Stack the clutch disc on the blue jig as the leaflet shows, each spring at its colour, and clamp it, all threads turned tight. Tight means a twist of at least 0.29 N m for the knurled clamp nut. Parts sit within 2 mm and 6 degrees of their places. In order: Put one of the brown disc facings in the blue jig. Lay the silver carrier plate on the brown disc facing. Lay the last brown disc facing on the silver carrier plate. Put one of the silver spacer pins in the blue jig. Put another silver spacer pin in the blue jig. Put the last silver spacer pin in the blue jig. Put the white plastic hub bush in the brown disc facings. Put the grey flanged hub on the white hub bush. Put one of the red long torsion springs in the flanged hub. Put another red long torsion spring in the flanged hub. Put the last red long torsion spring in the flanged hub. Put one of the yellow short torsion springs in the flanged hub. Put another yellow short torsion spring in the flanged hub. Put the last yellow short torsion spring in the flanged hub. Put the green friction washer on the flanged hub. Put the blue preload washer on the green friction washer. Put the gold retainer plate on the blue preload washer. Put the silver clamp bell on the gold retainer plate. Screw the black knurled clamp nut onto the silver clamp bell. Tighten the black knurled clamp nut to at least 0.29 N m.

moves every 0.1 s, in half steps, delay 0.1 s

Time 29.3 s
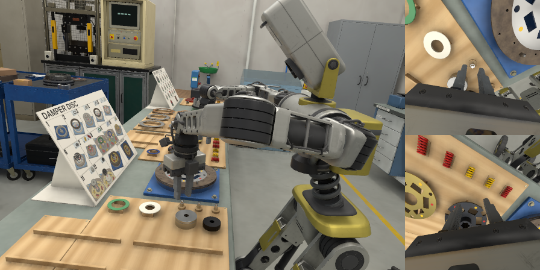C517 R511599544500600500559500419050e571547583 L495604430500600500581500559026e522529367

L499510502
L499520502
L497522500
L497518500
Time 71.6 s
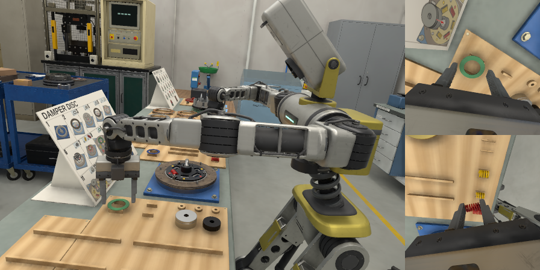C517 R518599533500600500595500530033e570547583 L451608424500600500598500522068e513543390

R475480386500468500500e380508448
R473480388500466500500e383502435
R473482388498466499500e392500427
R473480388497466500500e402496417
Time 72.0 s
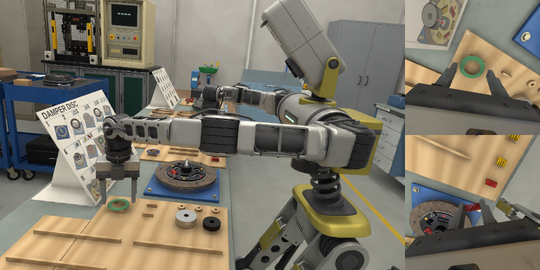C517 R513595508500600501585499553033e543550572 L451608424500600500598500522068e513543390

R475480386499466502500
R475486389499466502500
R475504394500468500500
R480526408500470500500
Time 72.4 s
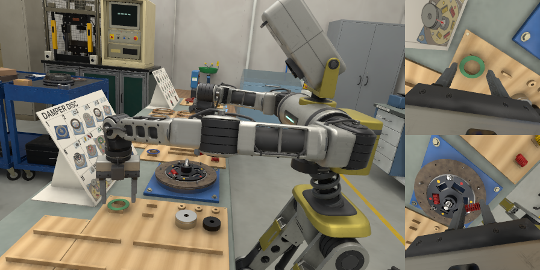C517 R507591483500600501569499573033e523549552 L451608424500600500598500522068e513543390

R487544440499478502500
R493548474497488500500
R499532494
R500512500499498502500
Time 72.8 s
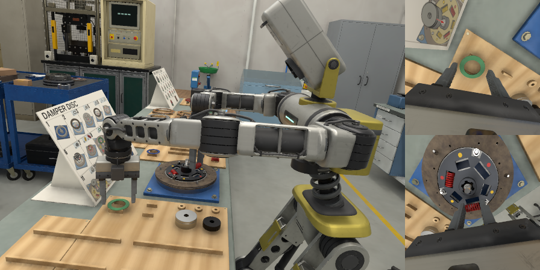C517 R504599470500600501556499583033e516552540 L451608424500600500598500522068e513543390

hold
hold
R502510501
R502518501
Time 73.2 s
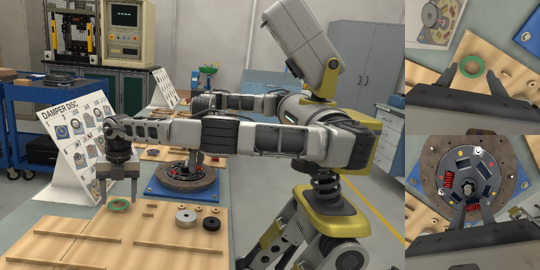C517 R504600470500600500555500583033e517553540 L451608424500600500598500522068e513543390

R502520501
R500516500
R500510500
hold
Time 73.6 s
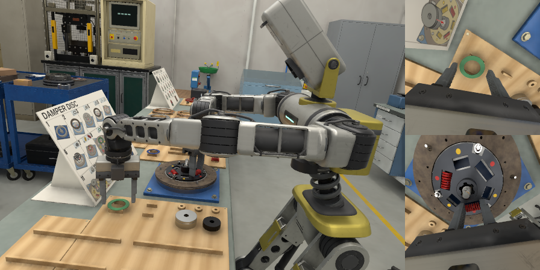C517 R504604470500600500555500583033e517555540 L451608424500600500598500522068e513543390

R500500500
hold
R500500500500500500510
R500500500500500500504
hold
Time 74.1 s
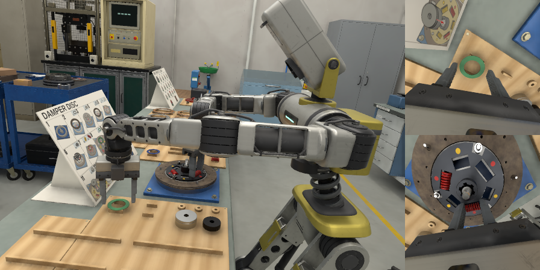C517 R504605470500600500555500583043e517555540 L451608424500600500598500522068e513543390

hold
R500496500
R500480500
R502462504500504500509
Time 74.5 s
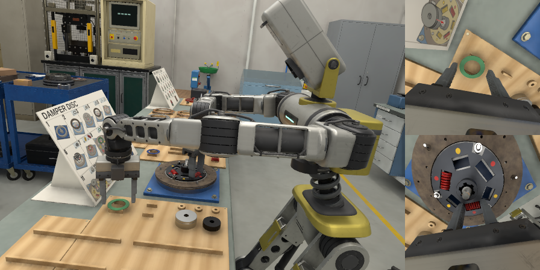C517 R504604470500600500555500583037e517555540 L451608424500600500598500522068e513543390

R511438530500524500500
R522430562500546500500
R533466589500556500500
R539512607501558498500
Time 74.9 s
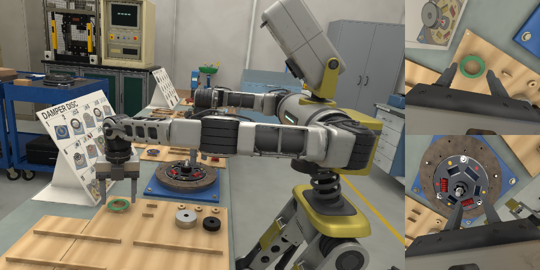C517 R506592476499600500569500572046e519550546 L451608424500600500598500522068e513543390

R541538614500558497500
R541544614500558500500
R542544612500558500500
R542542610501556498500
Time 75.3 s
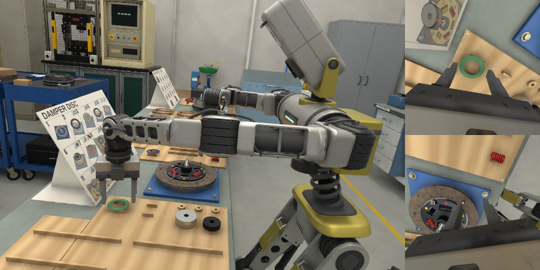C517 R515598500500600500593500536046e538552568 L451608424500600500598500522068e513543390

R537538597501556498500
R529532575500552500500
R517518542500532500500
R504506514501512498500
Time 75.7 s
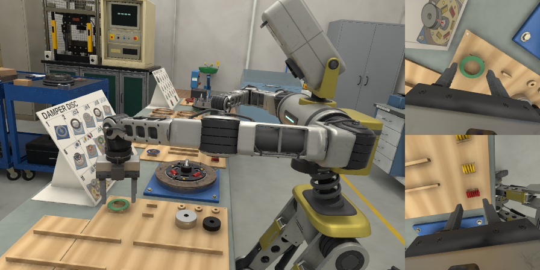C517 R523606521500600500600500495046e562551581 L451608424500600500598500522068e513543390

hold
hold
hold
R503504500500494500500
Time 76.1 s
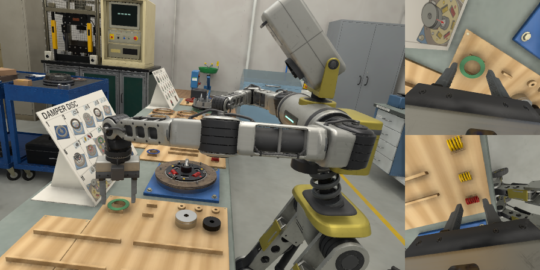C517 R523607522500600500599500490046e564550582 L451608424500600500598500522068e513543390

R503512500500492500500
R500516500500494500500
R500518500
R500518500
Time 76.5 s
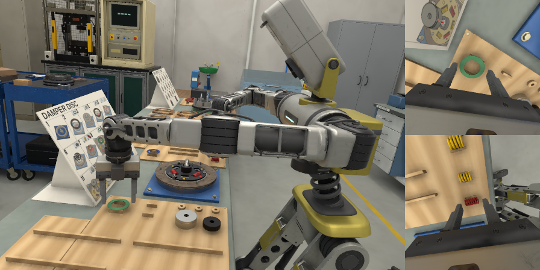C517 R524609522500600500600500494046e564551582 L451608424500600500598500522068e513543390

R500516500
R500510500
hold
hold
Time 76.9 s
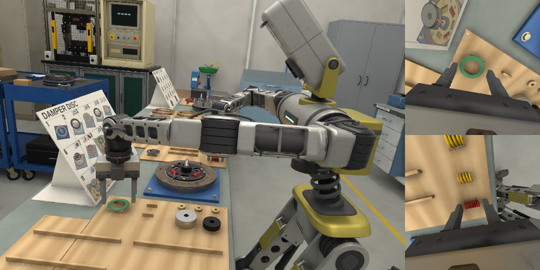C517 R524612522501600500600499494046e564552582 L451608424500600500598500522068e513543390

R500500500500500500478
hold
hold
hold
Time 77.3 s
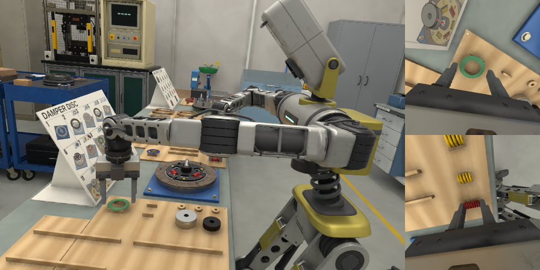C517 R524612522500600500600500494033e564552582 L451608424500600500598500522068e513543390

R500496500
R500478500
R497460495
R475458467e452494486
R452464435e407506465
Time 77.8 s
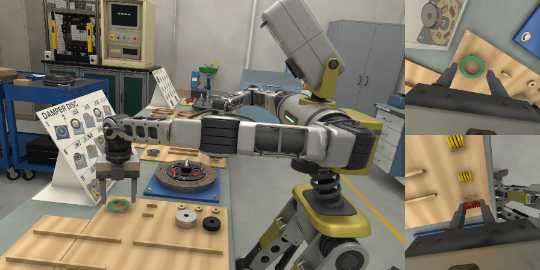C517 R524608522500600500600500494033e564551582 L451608424500600500598500522068e513543390

R439468419e388508447
R438470415
R436470414
R436474414
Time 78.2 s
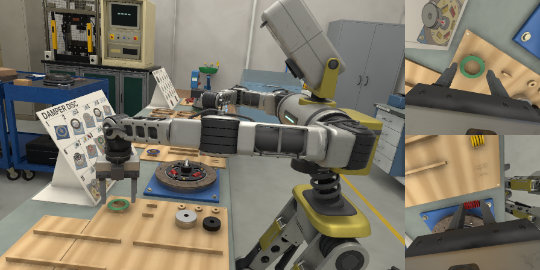C517 R512601506501600500600499494033e542552571 L451608424500600500598500522068e513543390

R438478415
R443484422
R462508448500500503500
R482532478
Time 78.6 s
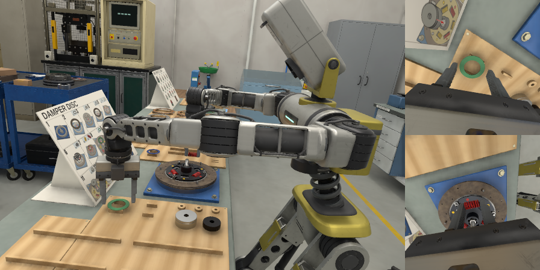C517 R498596488501600500600499494033e524551554 L451608424500600500598500522068e513543390

R495528496
hold
hold
hold
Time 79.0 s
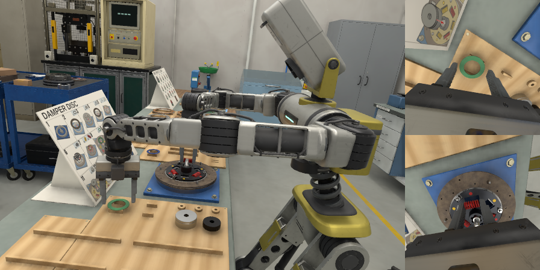C517 R496600485500600500600500494033e523553551 L451608424500600500598500522068e513543390

hold
R500512500
R501520498
R500522500
R500516500
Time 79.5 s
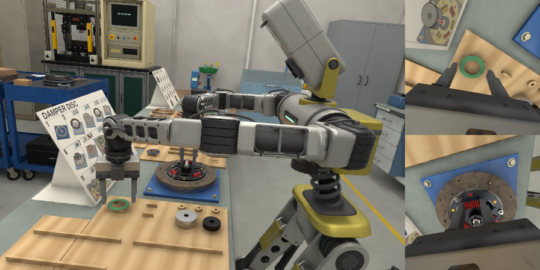C517 R496602485500600501600500494033e523554551 L451608424500600500598500522068e513543390

R500510500
hold
hold
R500500500500500500510
